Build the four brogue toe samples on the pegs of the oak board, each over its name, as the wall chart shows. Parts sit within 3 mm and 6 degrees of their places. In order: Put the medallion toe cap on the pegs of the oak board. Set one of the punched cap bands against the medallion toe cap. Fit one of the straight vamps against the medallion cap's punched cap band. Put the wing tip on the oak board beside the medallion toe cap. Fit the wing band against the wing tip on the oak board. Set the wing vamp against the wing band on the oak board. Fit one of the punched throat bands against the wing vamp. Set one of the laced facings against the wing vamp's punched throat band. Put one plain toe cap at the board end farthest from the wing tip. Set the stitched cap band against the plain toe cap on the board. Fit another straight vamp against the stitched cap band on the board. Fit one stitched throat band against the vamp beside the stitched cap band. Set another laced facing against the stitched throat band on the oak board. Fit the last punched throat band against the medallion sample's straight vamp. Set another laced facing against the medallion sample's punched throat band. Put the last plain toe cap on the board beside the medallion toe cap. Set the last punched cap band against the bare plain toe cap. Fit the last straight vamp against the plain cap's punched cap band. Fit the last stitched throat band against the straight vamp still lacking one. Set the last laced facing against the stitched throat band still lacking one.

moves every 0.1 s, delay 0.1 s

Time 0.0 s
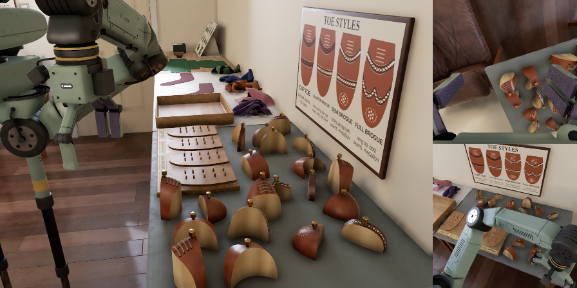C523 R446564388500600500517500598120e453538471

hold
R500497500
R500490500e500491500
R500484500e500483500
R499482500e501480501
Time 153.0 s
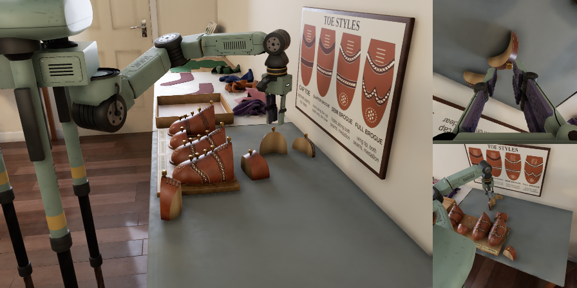C523 R545601534505600505434500575026e461550562

R548508496501491499500
R532511498501493498500
R516508500
R506504501
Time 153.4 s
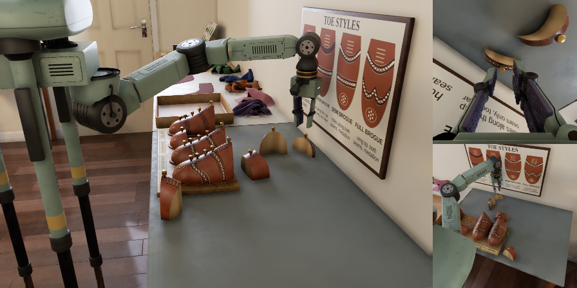C523 R569603532504600506422499563026e479553549

hold
hold
R500507501
R500513502
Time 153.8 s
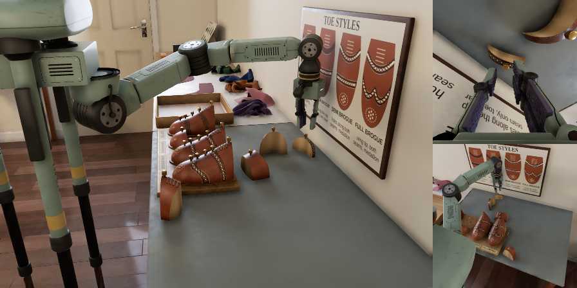C523 R570604532505600507422500562026e480553548

R500517502
R500515501
R500512501
R500508501500499500500
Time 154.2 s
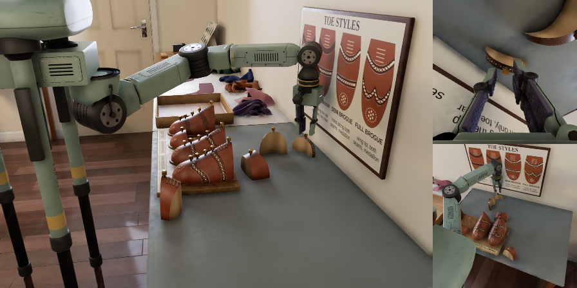C523 R570610533506600507422500562026e479556550

hold
R500501500500500500500
hold
hold
R500500500500500500474
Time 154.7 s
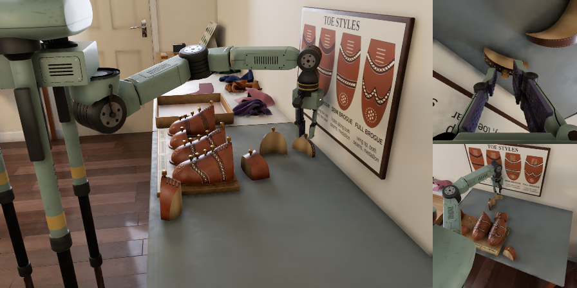C523 R570613533505600507421500562026e479557550

hold
hold
hold
hold
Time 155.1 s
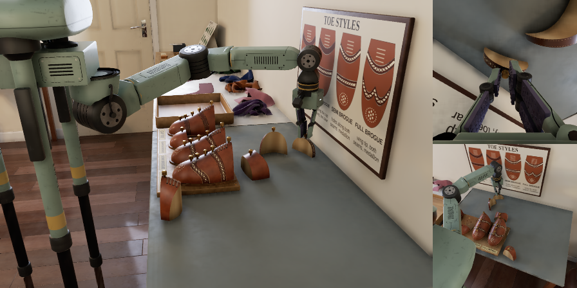C523 R570613533505600507421500562011e479557550

hold
hold
hold
R500493500
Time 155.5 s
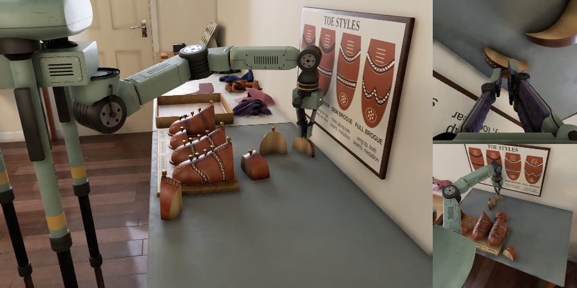C523 R570612533505600507421500562009e479557550

R499480500500499500500
R493463500499495501500
R484451501498488501500
R476446502497481502500
